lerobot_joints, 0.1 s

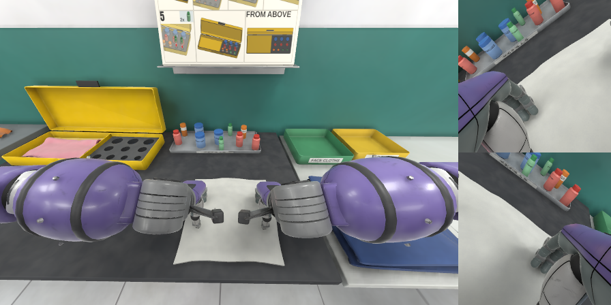R joints 115 45 -100 138 -143 88 -82, 434 -93 18, 2 0 -100, 100 -2 2, 60, tips 14 9 124, 21 84 125, 4 85 125, -12 85 122. L joints 112 44 -97 137 -143 88 -85, 437 82 18, 1 0 -100, -100 2 -1, 61, tips 15 -9 124, 21 -84 125, 4 -84 125, -13 -85 122. Torso joints 341. Base. Head 0 38. Camera 197 0 414, 79 0 -62, 0 -100 0
{"right_j1.pos": 115.4, "right_j2.pos": 44.9, "right_j3.pos": -100.3, "right_j4.pos": 138.1, "right_j5.pos": -142.5, "right_j6.pos": 88.3, "right_j7.pos": -81.6, "right_grip.pos": 63, "right_thumb_x.pos": 14.3, "right_thumb_y.pos": 9.2, "right_thumb_z.pos": 124.2, "right_index_x.pos": 21.2, "right_index_y.pos": 84.2, "right_index_z.pos": 125.3, "right_middle_x.pos": 3.6, "right_middle_y.pos": 84.7, "right_middle_z.pos": 125.0, "right_ring_x.pos": -12.4, "right_ring_y.pos": 84.6, "right_ring_z.pos": 121.6, "left_j1.pos": 112.3, "left_j2.pos": 43.8, "left_j3.pos": -96.7, "left_j4.pos": 136.8, "left_j5.pos": -142.8, "left_j6.pos": 88.4, "left_j7.pos": -85.4, "left_grip.pos": 63, "left_thumb_x.pos": 15.0, "left_thumb_y.pos": -8.8, "left_thumb_z.pos": 124.4, "left_index_x.pos": 20.8, "left_index_y.pos": -84.4, "left_index_z.pos": 125.3, "left_middle_x.pos": 4.0, "left_middle_y.pos": -84.2, "left_middle_z.pos": 125.5, "left_ring_x.pos": -12.7, "left_ring_y.pos": -84.8, "left_ring_z.pos": 121.8, "t1.pos": 341.2, "forward.pos": 0.0, "left.pos": 0.0, "turn_left.pos": 0.0, "pan.pos": -0.1, "tilt.pos": 38.0}

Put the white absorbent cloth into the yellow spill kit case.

{"right_j1.pos": 115.4, "right_j2.pos": 45.0, "right_j3.pos": -100.4, "right_j4.pos": 138.0, "right_j5.pos": -142.5, "right_j6.pos": 88.2, "right_j7.pos": -81.7, "right_grip.pos": 62, "right_thumb_x.pos": 14.7, "right_thumb_y.pos": 9.1, "right_thumb_z.pos": 124.2, "right_index_x.pos": 21.2, "right_index_y.pos": 84.7, "right_index_z.pos": 125.2, "right_middle_x.pos": 4.6, "right_middle_y.pos": 83.8, "right_middle_z.pos": 125.0, "right_ring_x.pos": -12.4, "right_ring_y.pos": 85.2, "right_ring_z.pos": 121.5, "left_j1.pos": 112.2, "left_j2.pos": 43.7, "left_j3.pos": -96.8, "left_j4.pos": 136.7, "left_j5.pos": -143.0, "left_j6.pos": 88.4, "left_j7.pos": -85.3, "left_grip.pos": 63, "left_thumb_x.pos": 15.4, "left_thumb_y.pos": -9.3, "left_thumb_z.pos": 124.4, "left_index_x.pos": 20.8, "left_index_y.pos": -84.6, "left_index_z.pos": 125.3, "left_middle_x.pos": 4.1, "left_middle_y.pos": -84.6, "left_middle_z.pos": 125.6, "left_ring_x.pos": -12.7, "left_ring_y.pos": -84.9, "left_ring_z.pos": 121.8, "t1.pos": 341.1, "forward.pos": 0.0, "left.pos": 0.2, "turn_left.pos": 0.0, "pan.pos": -0.1, "tilt.pos": 38.0}
